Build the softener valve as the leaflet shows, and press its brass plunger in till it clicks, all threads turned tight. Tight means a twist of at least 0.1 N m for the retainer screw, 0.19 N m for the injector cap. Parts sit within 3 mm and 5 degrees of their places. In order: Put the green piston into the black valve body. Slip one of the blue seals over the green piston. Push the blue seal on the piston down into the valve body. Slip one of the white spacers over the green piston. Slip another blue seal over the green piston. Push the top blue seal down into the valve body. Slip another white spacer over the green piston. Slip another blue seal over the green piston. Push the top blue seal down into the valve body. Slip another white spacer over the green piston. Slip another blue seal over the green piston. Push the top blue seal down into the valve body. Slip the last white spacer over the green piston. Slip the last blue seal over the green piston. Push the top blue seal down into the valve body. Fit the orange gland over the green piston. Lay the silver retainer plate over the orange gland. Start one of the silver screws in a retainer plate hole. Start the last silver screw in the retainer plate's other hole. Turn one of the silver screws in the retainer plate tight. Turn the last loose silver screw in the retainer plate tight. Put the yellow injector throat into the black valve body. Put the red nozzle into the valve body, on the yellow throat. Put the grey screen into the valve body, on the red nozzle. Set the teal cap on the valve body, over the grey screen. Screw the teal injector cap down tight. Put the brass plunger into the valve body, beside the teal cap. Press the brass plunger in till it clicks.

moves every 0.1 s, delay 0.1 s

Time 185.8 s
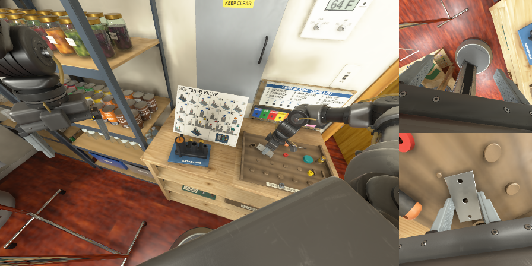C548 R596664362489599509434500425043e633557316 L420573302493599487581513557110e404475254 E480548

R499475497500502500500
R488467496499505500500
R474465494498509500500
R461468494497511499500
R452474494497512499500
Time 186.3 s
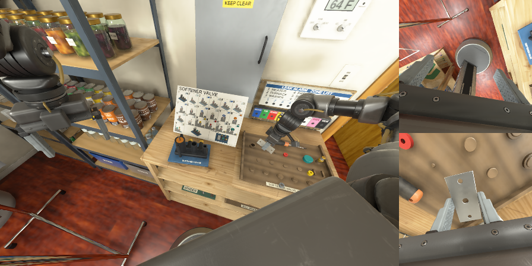C548 R590650360490599509427499432043e634554314 L420573302493599487581513557110e404475254 E480548

R448479495497512499500
R447481495498512500500
R447482495498512500500
R447483494498512500500
R447483494498512500500
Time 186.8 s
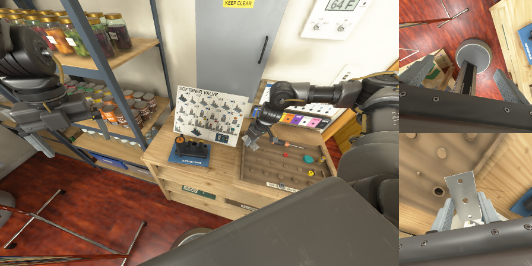C548 R563639357493600507414497449043e622549328 L420573302493599487581513557110e404475254 E480548

R447482494498512500500e455486529
R447483495498513499500e451483528
R446485496498513499500e445478526
R446487498498512499500e444480522
R446489500498512500500e445485517
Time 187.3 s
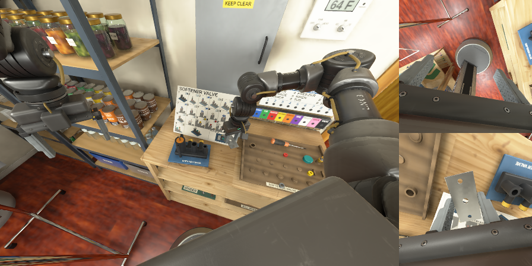C548 R536631354496600505405497469043e597542343 L420574302493599487581513557110e404475254 E480548

R445492502498512500500e444490514
R445494503498512500500e441487510
R444496505499512499500e441491508
R446499506499512499500e441496504
R448500507499512499500e447503502
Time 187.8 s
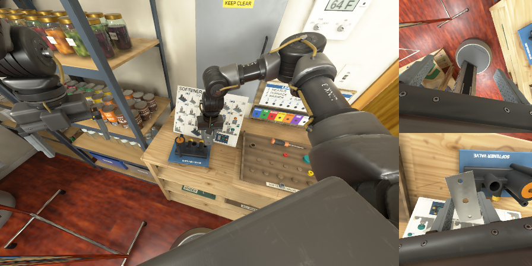C548 R507628356498600502400498491043e567535349 L420573302493599487581513557110e404475254 E480548

R453499507500511499500e452504499
R459499505500509500500e458504497
R464499504500508500500e462502495
R470500504499507500500
R474500503499506500500
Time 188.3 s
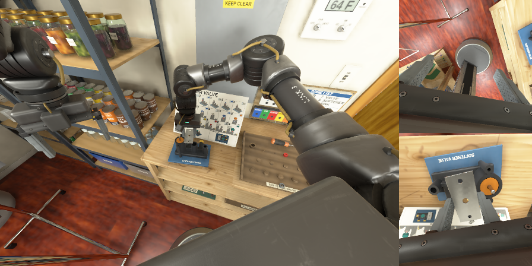C548 R485628359500600501400500508043e543536348 L420573302493599487581513557110e404475254 E480548

R479500503500504500500
R483500503500503500500
R486502502
R488504501
R492504501501500500500
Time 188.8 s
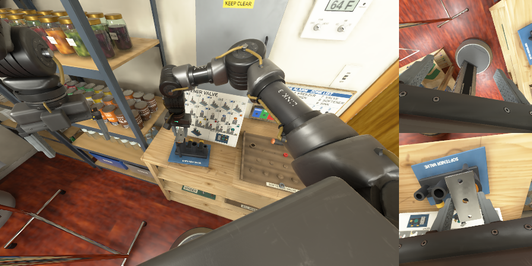C548 R475629360500600500401500514043e531538346 L420573302493599487581513557110e404475254 E480548

R497504501
hold
hold
hold
hold
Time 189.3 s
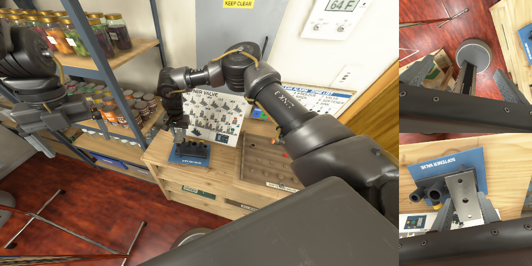C548 R473630360500600501401500514043e529540345 L420573302493599487581513557110e404475254 E480548

R500501500
R500503500
R500505499
R500506499
R500506500
R500506500
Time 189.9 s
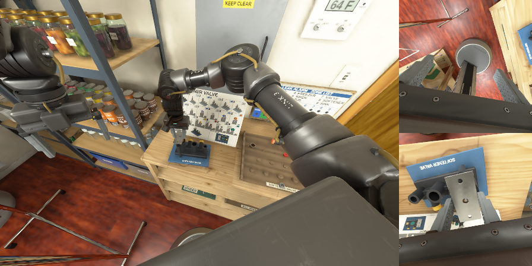C548 R474632360500600501401500514043e529541346 L420573302493599487581513557110e404475254 E480548

R500506500
R500506500
R500506500
R500506500
R500506500
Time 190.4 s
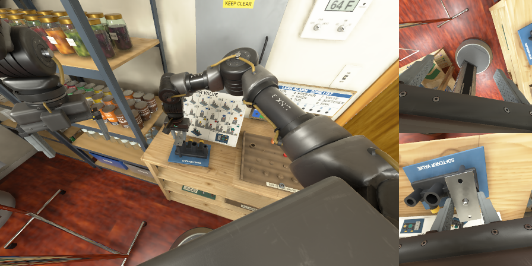C548 R473635360500600501401500514043e528543346 L420573302493599487581513557110e404475254 E480548

R500506499
R500505499
R500503500
hold
hold
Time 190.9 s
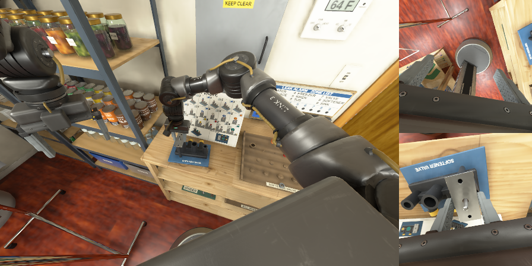C548 R473638360500600501401500514043e528545346 L420573302493599487581513557110e404475254 E480548

R501501500500500500510
hold
hold
hold
R500500500
R500496500
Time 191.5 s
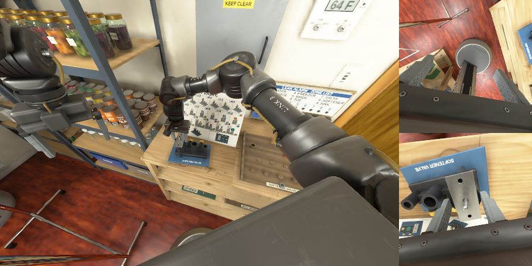C548 R474638360500600501401500514053e528545346 L420573302493599487581513557110e404475254 E480548

R500491500
R500483500
R503477499
R517476497500498500500
R533480495500495500500
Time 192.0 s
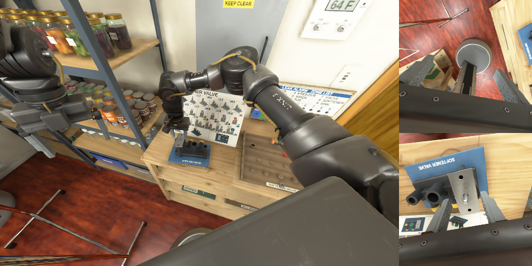C548 R474632360500600501401500514053e529541346 L420573302493599487581513557110e404475254 E480548

R548490494499493500500e546485508
R555497493499492500500e552489507
R558501492499491500500e556497506
R556502492500491500467e556500503
R556503491500492499500e553498499
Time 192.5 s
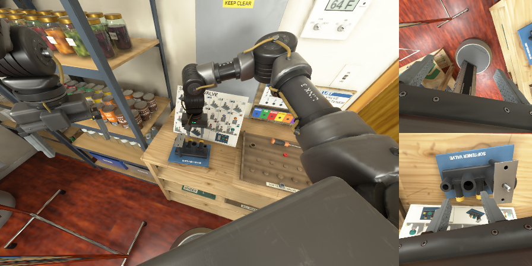C548 R497627357500600500400500502053e553535349 L420573302493599487581513557110e404475254 E480548

R556503491500492499500
R556503490499491500500
R555504489499491500500
R556507487500492500500
R555508487500492499500
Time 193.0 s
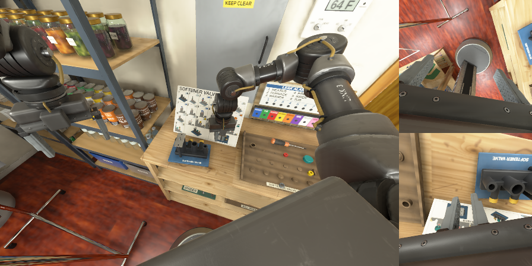C548 R526629352500600500401500486020e582535347 L420573302494599487581512557110e404475254 E480548

R554509485500492499500e551504481
R553509484500492500500
R552510483500492500500
R553511483499491499500
R554511483499491499500
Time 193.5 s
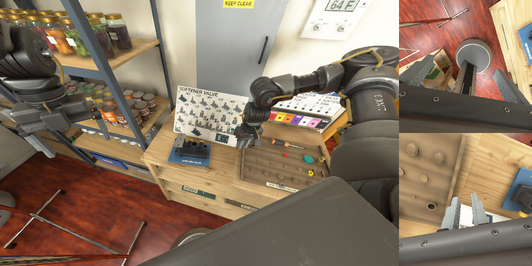C548 R554634345500600501404500472020e609539336 L420573302494599487581512557110e404475254 E480548

R553511483500492500500
R553511482500492500500
R553510482500492500500
R553510483500491500500
R552511483500491500500
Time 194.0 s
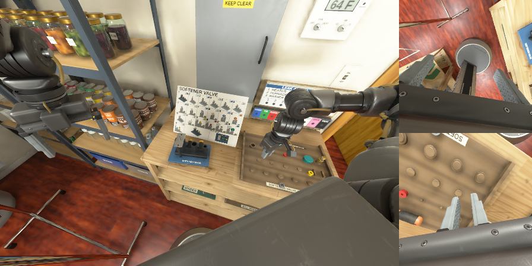C548 R582639336500600500409500458020e634548315 L420573302493599487581513557110e404475254 E480548

R552511483500492499500
R553511483500492499500
R553511483500491499500e520509449
R553511483500491500500e516501453
R554511483500491499500e512496456
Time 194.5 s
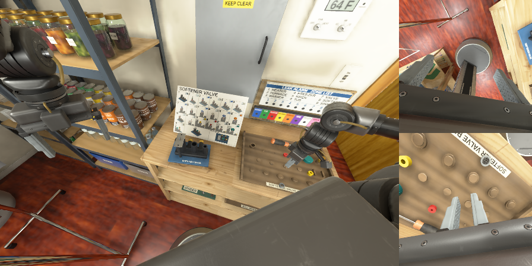C548 R609646327500600500417500444020e649557287 L420574302493599487581513557110e404475254 E480548

R553510483500492499500
R551510484501492500500
R548510484501492500500
R543509486500492499500
R536507489500494499500e501501483
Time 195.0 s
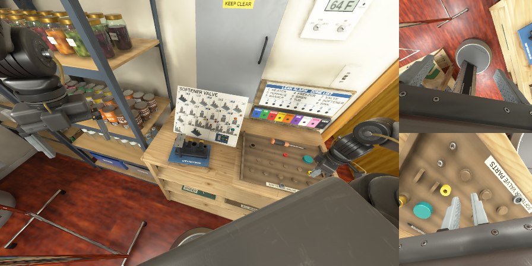C548 R637651319500600500426500433020e653556266 L420573302493599487581513557110e404475254 E480548

R529506491500495500500
R523505493500496500500
R516503494
R509501497
R504500499500499500500
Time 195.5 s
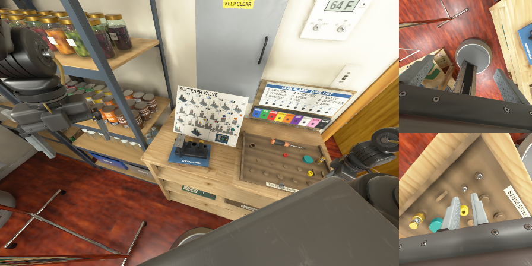C548 R651654314500600500432500427020e654556261 L420574302493599487581513557110e404475254 E480548

hold
R499500500
hold
hold
hold
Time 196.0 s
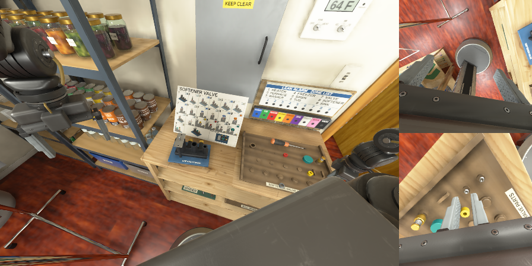C548 R652654314500600500432500426020e654556261 L420574302493599487581513557110e404475254 E480548

R500504500
R499508500
R499514500
R499517500
R500516499e499506503
R500512499 Le500501499
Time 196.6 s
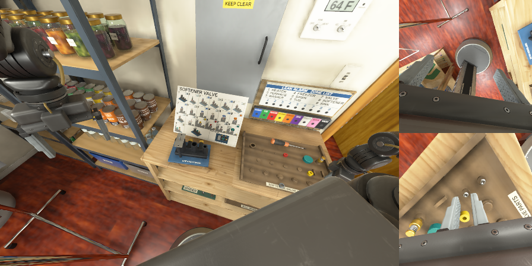C548 R652659314500600500432500426020e654556263 L420574302493599487581513557110e404475254 E480548

R500508500e500504503
R500505500e500500504
Re500497503
R499501500
hold
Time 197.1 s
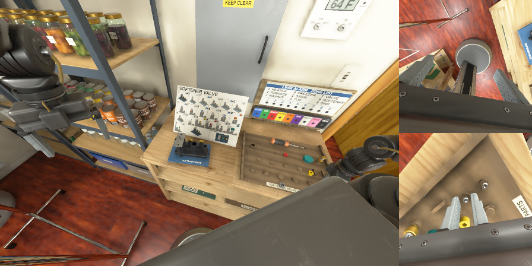C548 R652663314500600500432500426020e654557264 L420573302493599488581513557110e404475254 E480548

hold
hold
R500499500501500500479
hold
hold
hold
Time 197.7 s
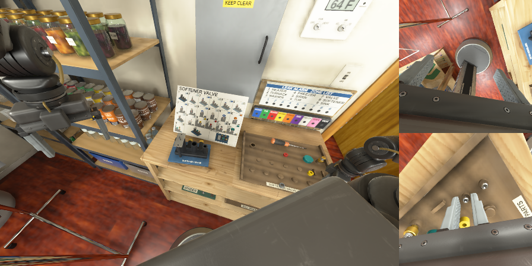C548 R652663314500600500432500426015e654557264 L420573302493599487581513557110e404475254 E480548

hold
hold
R500498500
R500495500
R500488500
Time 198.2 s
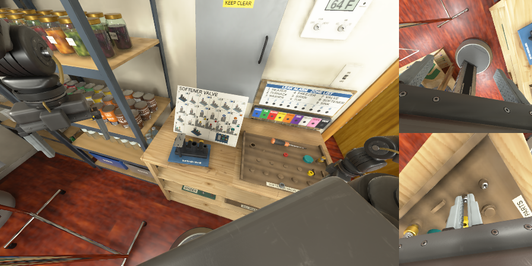C548 R652663314500600501432500426009e654557264 L420573302493599487581513557110e404475254 E480548

R499479500500499500500
R492471503499495500500
R479466508499489500500
R466468515500484499500
R455476520500482500500
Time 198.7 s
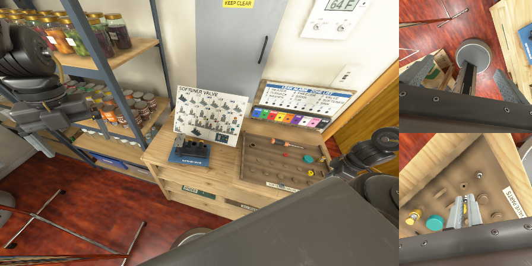C548 R648651315500600500438500422009e654554262 L420573302493599487581513557110e404475254 E480548

R450484522499482500500
R448488523499482500500
R448490523500482500500
R447490524500481501500
R448491523500482501500
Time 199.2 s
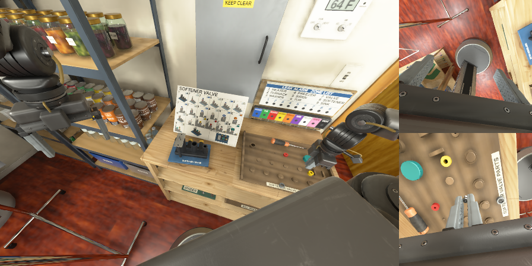C548 R623642326501600500466501406009e652553277 L420573302493599487581513557110e404475254 E480548

R447491522500482500500
R447490521500482500500
R446490521500482500500
R446490519500482500500e471496551 Le500499500
R445491517500482500500e467490550
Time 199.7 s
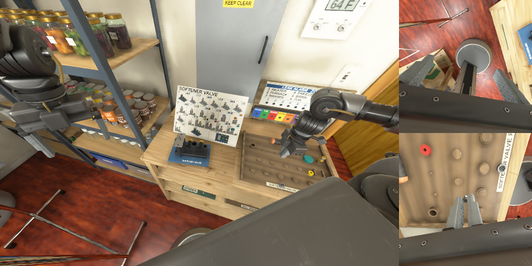C548 R596637338500600500499500400009e642554303 L420573302493599487581513557110e404475254 E480548

R445490516500482501500e462483549 Le500499500
R445491514499482501500e457477546
R445490513500482500500e452472544
R445490512500482500500e449473540
R443490511500481500500e446474536
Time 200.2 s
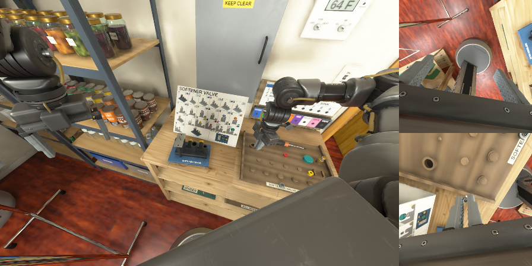C548 R567633346500600500531500405009e621545328 L420573302493599487581513557110e404475254 E480548

R443490511500481501500e446477530
R444491510500482501500e447482525
R444491508500482500500
R443493506500482500500
R442495505500482501500
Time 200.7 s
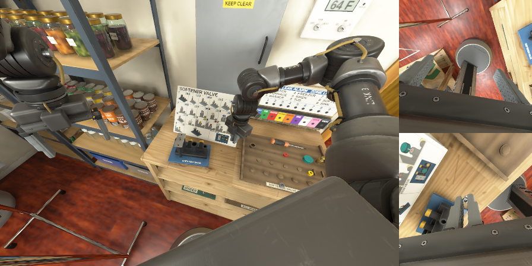C548 R538628351501600500561500420009e593534343 L420573302493599487581513557110e404475254 E480548

R443497503500482501500
R442497501500482500500
R443498500501482500500
R444499500501482501500e445496501
R448500499500483501500
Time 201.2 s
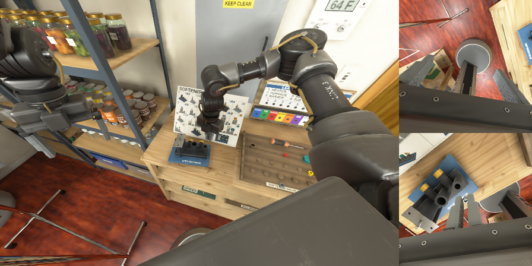C548 R508626352501600500583499444009e563533349 L420573302493599487581513557110e404475254 E480548

R453500499500485500500
R459500499500488500500
R464500499500489500500
R471500500500491501500
R476500499500492501500
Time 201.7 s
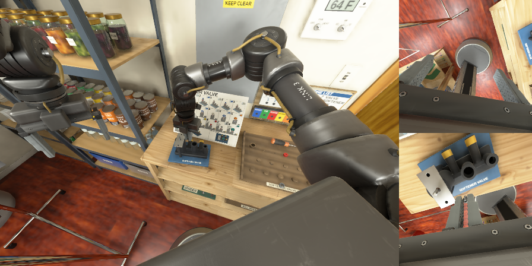C548 R484626352501600500594499467009e540532347 L420573302493599487581513557110e404475254 E480548

R481501499501494500500
R484502500
R486505500
R489508500
R493512500
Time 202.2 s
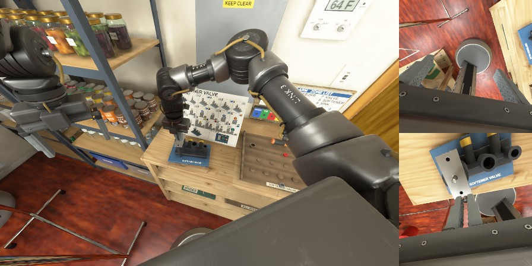C548 R474627351500600500597500475009e530533345 L420573302493599487581513557110e404475254 E480548

R497514500
R500513500
R500509500500500501500
R500505500
hold
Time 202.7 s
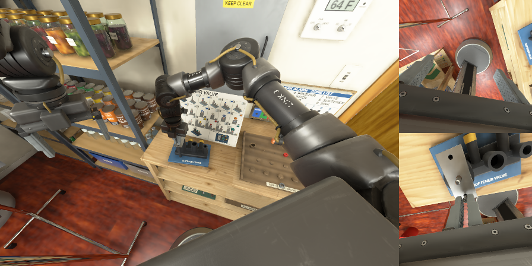C548 R472633351500600500597500475009e527538345 L420573302493599487581513557110e404475254 E480548

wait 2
R501500500
hold
R501502500
R500503500
R500503500
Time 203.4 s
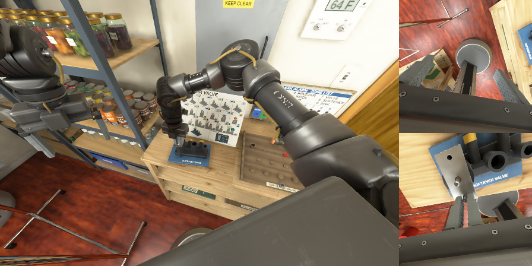C548 R472634351500600500597500475009e528538345 L420573302493599487581513557110e404475254 E480548

R500503500
R500503500
R500503500
R500503500
R500503500
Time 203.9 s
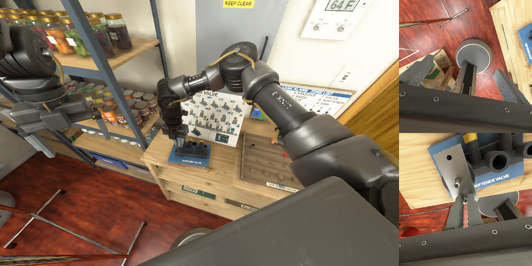C548 R472636351500600500597500475009e528540345 L420573302493599487581513557110e404475254 E480548

R501503500
hold
hold
R501503500500522499500
R501503500500544500500
R501503500500556500500
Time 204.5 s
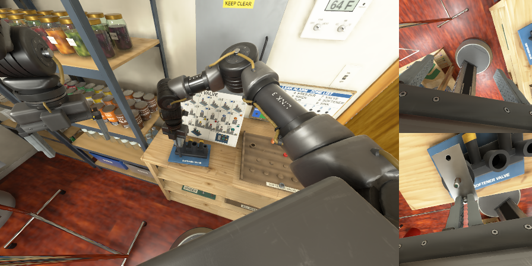C548 R472636352500600501594500466009e527540345 L420573302493599488581513557110e404475254 E480548

R501503500499557500500e501506501
R501503500500557500500
R500503500500557500500e500500500
R500503500500557500500
R500503500500557500500e500499500
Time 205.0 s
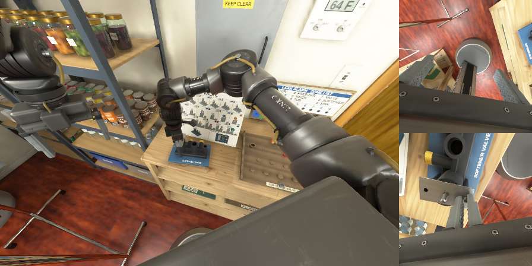C548 R472636352500600500522500402009e528544346 L420573302493599488581513557110e404475255 E480548

R501503500500557500500
R501503500500557500500e500500500
R501503500500556500500e500500500
R501503501500557500500e498498499
R501503501500557500500
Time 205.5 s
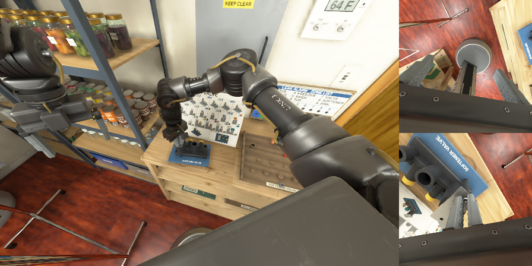C548 R472636352500600500429500429009e528543346 L420573302493599488581513557110e404475255 E480548

R501502501500557500500e500501500
R501502501500557500500e500500500
R501502501500556500500e500499500
R501502501500557500500e499503500
R501502501500558500500e500501500
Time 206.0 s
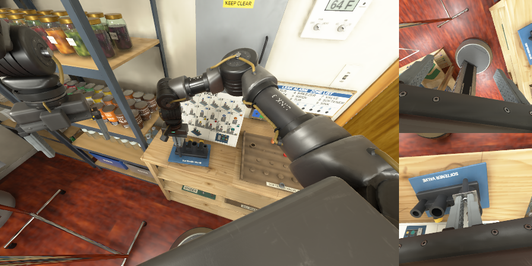C548 R472636351500600500402500521009e528543346 L420573302493599488581513557110e404475254 E480548

R501502501500557500500e500501500
R501502501500557500500e500500500
R501502501500557500500e499503500
R501502500500556500500e500500500
R501502500500557500500e500501500
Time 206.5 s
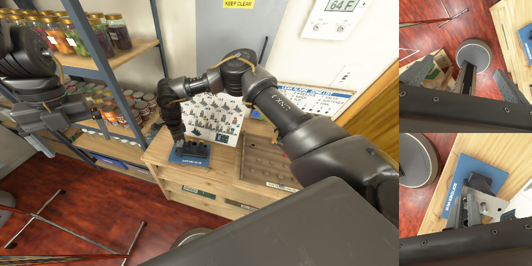C548 R472636352500600500466500594009e528544346 L420573302493599488581513557110e404475255 E480548

R501502500500557500500e500501500
R501502500500557500500e499504500
R501502500500556500500e500500500
R501502500500557500500
R501502500500554500500
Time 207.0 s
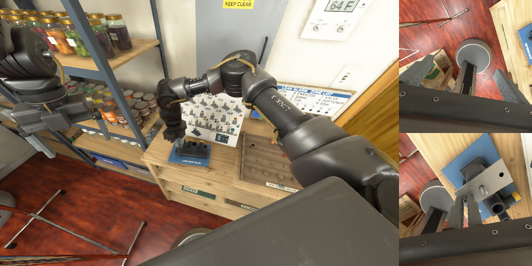C548 R472636352500600500561500579009e528544346 L420573302493599487581513557110e404475255 E480548

R501502500499535500500
R501502500500514500500
R501502500500503500500
hold
hold
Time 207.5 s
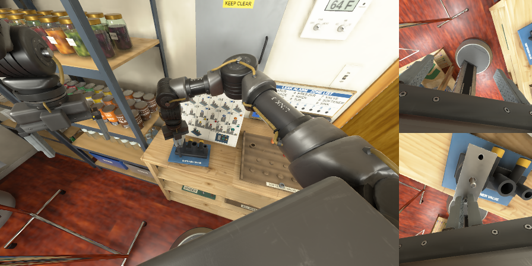C548 R472636352500600500592500539009e529547346 L420573302493599488581513557110e404475254 E480548

R501502500500500500510
hold
hold
hold
R500498500
R500494500500499500500
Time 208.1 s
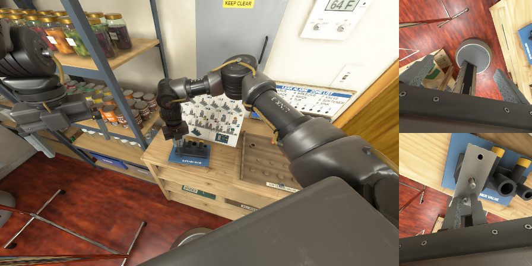C548 R472637351500600500592500539019e529547346 L420573302493599487581513557110e404475254 E480548

R500489500500496500500
R500484499500494500500e499482498
R504481500500490500500e503474498
R510480500500486500500e509473499
R518485500500483500500e517481502
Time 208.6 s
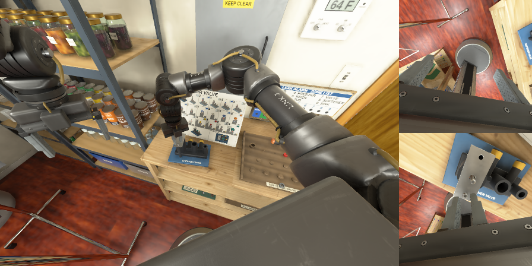C548 R473631351500600500588500547019e530540346 L420573302493599487581513557110e404475254 E480548

R523492500500482500500e522488504
R526498501500481500500e522492504
R526500501499481500500
R526501500499481499503
R525501500500481500500
